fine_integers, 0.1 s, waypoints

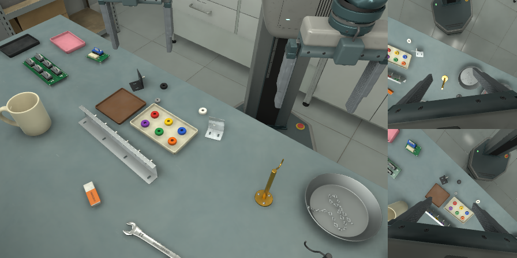R 401 -476 197, 0 0 -100, 0 100 0, 128. L 597 -86 220, 0 0 -100, 0 100 0, 128. Camera 1026 -280 617, -65 -7 -76, -10 99 0
40072,-47627,19672,10,-31407,-10,12800,59667,-8588,21955,25,-31402,-13,12800

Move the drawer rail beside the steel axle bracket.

40072,-47627,19672,10,-31407,-10,8800,59667,-8588,21955,25,-31402,-13,12800
